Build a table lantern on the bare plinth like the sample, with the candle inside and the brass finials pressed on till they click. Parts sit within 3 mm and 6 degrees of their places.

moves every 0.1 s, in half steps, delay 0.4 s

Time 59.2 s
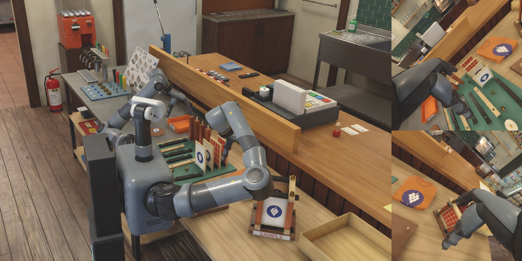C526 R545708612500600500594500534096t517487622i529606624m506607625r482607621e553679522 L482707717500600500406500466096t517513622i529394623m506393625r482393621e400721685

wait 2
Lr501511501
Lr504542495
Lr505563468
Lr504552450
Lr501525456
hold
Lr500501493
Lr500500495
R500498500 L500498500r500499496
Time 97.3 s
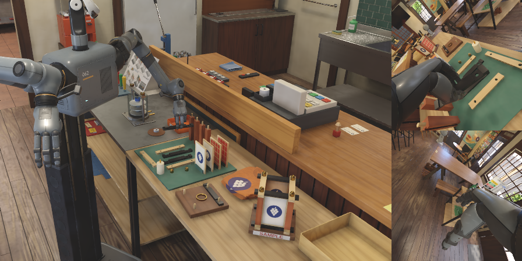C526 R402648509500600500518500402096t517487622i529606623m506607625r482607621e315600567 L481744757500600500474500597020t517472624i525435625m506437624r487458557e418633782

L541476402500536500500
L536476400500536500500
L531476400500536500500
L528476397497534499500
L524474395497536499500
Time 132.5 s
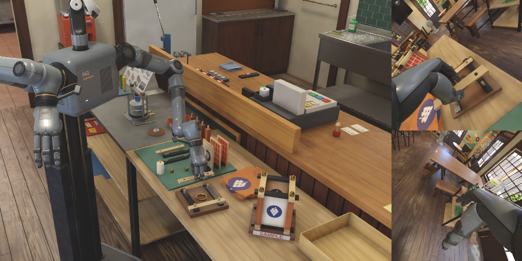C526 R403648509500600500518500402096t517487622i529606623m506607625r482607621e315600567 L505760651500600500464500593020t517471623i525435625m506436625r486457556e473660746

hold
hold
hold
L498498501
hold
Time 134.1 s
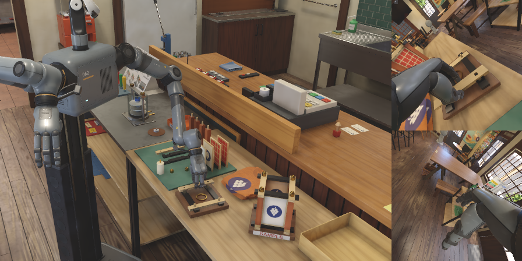C526 R403648509500600500518500402096t517487622i529606623m506607625r482607621e315600567 L505769651499600499464501593020t517471623i525435625m506436625r486457556e471668742

hold
L501502502
Lt500490498i500506498
hold
hold
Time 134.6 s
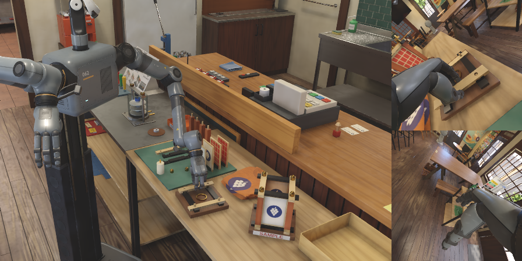C526 R403648509500600500518500402096t517487622i529606623m506607625r482607621e315600567 L505771651498600499465501594020t517471623i525435625m506436625r486457556e471668741

L500502500
L500504500
L498506501
L498508501
L500510500
L500510500
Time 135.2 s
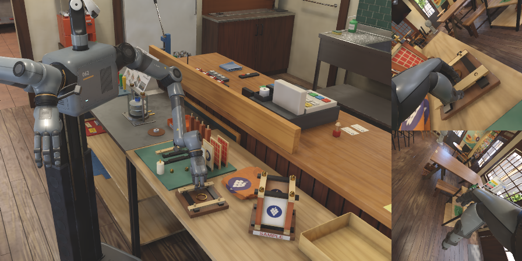C526 R403648509500600500518500402096t517487622i529606623m506607625r482607621e315600567 L506771651498600499465501594020t517472624i525435624m506436624r486457556e471669741

L500510500
L501508502
L500508500
L500510500
L501498502
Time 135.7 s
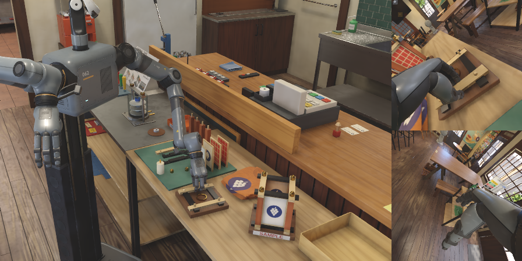C526 R403648509500600500518500402096t517487622i529606623m506607625r482607621e315600567 L505773651498600499465501594020t517472624i525435624m506436625r486457556e471670740

hold
hold
L500500500
hold
hold
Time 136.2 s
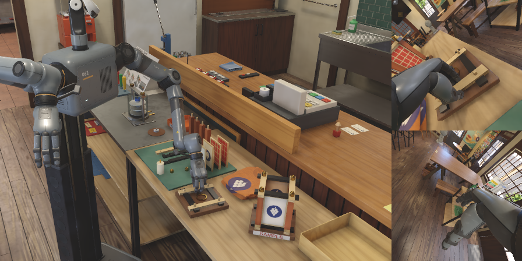C526 R402648509500600500518500402096t517487622i529606623m506607625r482607621e315600567 L505774651499600499465501594020t517472624i525435624m506436624r486457556e471671739

hold
L500496500
L500494500
L500498500
L500504500
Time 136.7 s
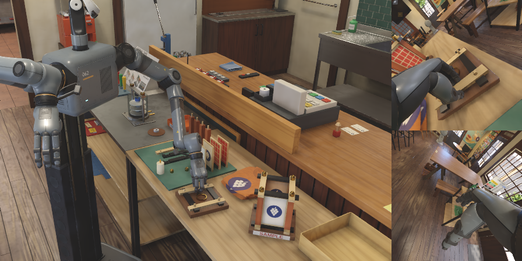C526 R402647509500600500518500402096t517487622i529606623m506607625r482607621e315600567 L506774651499600499465501594020t517472624i525435624m506436624r486457556e471671739

L498508501
L500508500t502489497m500504499
L500508500
L500500500
hold
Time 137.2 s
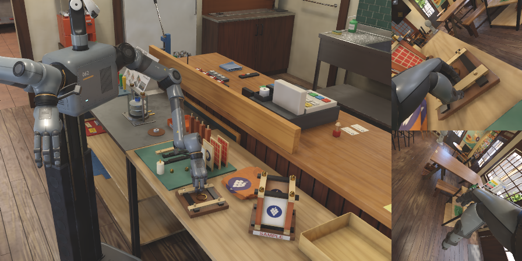C526 R403648509500600500518500402096t517487622i529606623m506607625r482607621e315600567 L506774651499600499465501594020t517472624i525435624m506436624r486457556e471671739

hold
hold
hold
hold
hold
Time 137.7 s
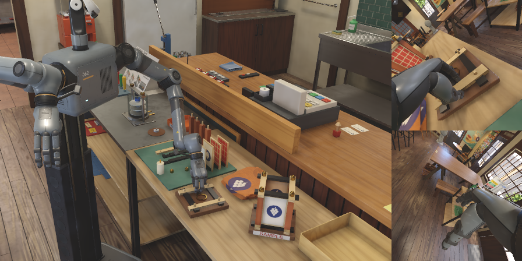C526 R403648509500600500518500402096t517487622i529606623m506607625r482607621e315600567 L506774651498600499465501594020t517472623i525435624m506436625r486457556e471671739

L498498501
hold
L500502500
L500506500
L500506500
L500506500
hold
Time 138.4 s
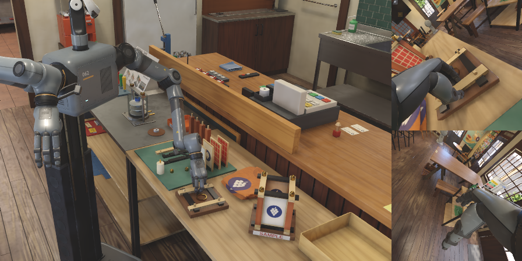C526 R403648509500600500518500402096t517487622i529606623m506607625r482607621e315600567 L505774651498600499465501594020t517472623i525435624m506436625r486457556e470671739

L500500500
hold
hold
hold
hold
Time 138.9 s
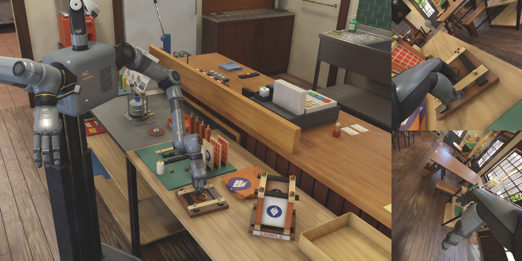C526 R402647509500600500518500402096t517487622i529606623m506607625r482607621e315600567 L505775651499600499465501594020t517472623i525435624m506436625r486457556e470672739

hold
Lt500493499i500504499m500503499
Lt500498500i500501500m500501500
Lt500501500i500499500m500499500
Lt500501500i500498500m500498500
Lt500502500i500498500m500498500
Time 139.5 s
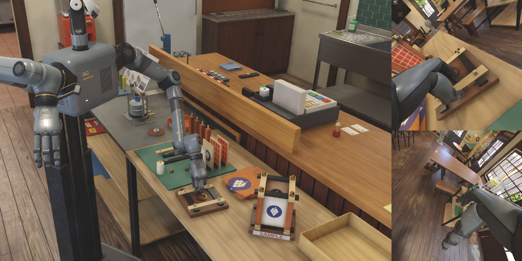C526 R402648509500600500518500402096t517487622i529606623m506607625r482607621e315600567 L505775651499600499465501594020t517472623i525435624m506436625r486457556e470671739

Lt500502500i500497500m500497500
Lt500507500i501494500m500492500r500501503
Lt500515499i501488500m500487500r500501505
Lt500516499i501490500r500501505
Lt500510499m500490500r500501505
Lt500501500m500490500r500501505
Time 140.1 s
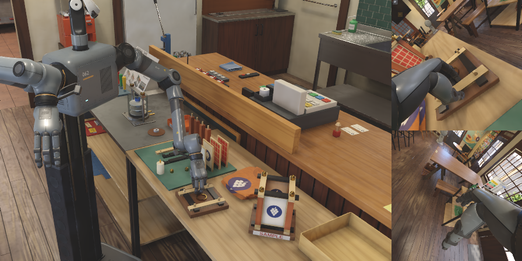C526 R403648509500600500518500402096t517487622i529606623m506607625r482607621e315600567 L505775651498600499465501594024t517474624i525433625m506434625r486457556e470671739

Lt500497501m500490501r500501504
L500496496r500501503
L500482496m500491502
L496466502m500492502
L478450519500506500500m500497501
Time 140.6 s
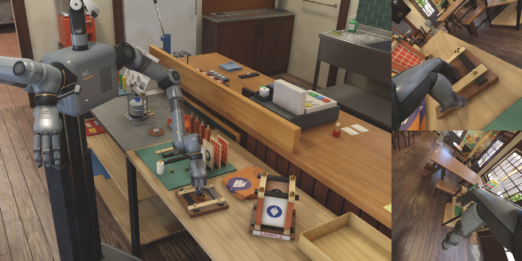C526 R402647509500600500518500402096t517487622i529606623m506607625r482607621e315600567 L505775652499600499464501593050t517489623i526421625m506425623r487459563e470671739

L455446540500512500500m500504500
L438454559498518501500m500506499
L425466570498522501500
L421474574500524500500
L421478574501524502500
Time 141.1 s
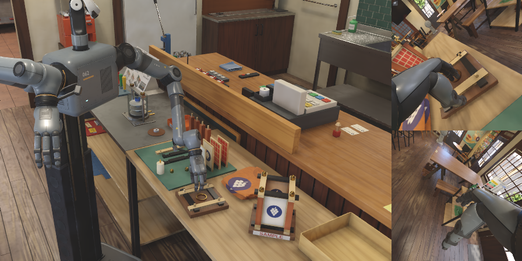C526 R403648508500600500518500402096t517487622i529606623m506607625r482607621e315600567 L504768653499600499466501594052t517486624i526421625m506415625r487460566e471666744

L421480574501524502500
L421480574500524500500
L419480575500524500500
L421484574500524500500
L427498569500522500500
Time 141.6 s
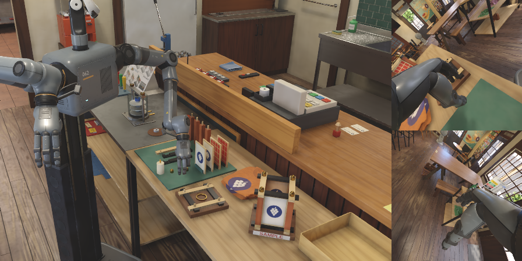C526 R402647509500600500518500402096t517487622i529606623m506607625r482607621e315600567 L485759672499600499485501599049t517486624i526421625m506421624r487460566e464651760

L440514556501518502500
L467524532501510502500
L486528513
L497518504
hold
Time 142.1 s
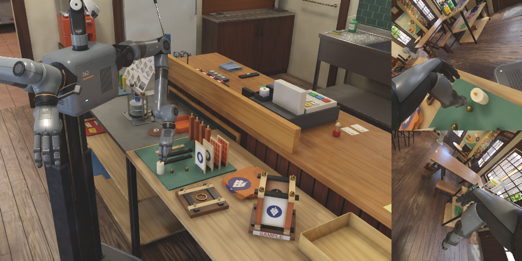C526 R402647509500600500518500402096t517487622i529606623m506607625r482607621e315600567 L464755692500600499507501600049t517486624i526421625m506421624r487460566e454638770

hold
hold
hold
hold
L501510497500502500500
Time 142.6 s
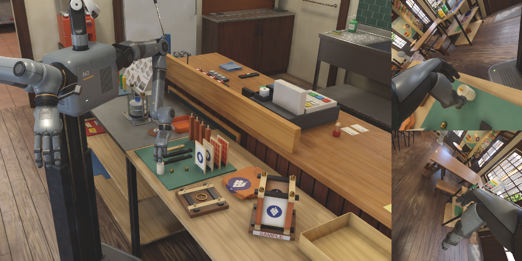C526 R403648509500600500518500402096t517487622i529606623m506607625r482607621e315600567 L459760696499600499512501599049t517486624i526421625m506421624r487460566e453640771

L500524496499504498500
L501538497
L500546500
L500540500
L501528502
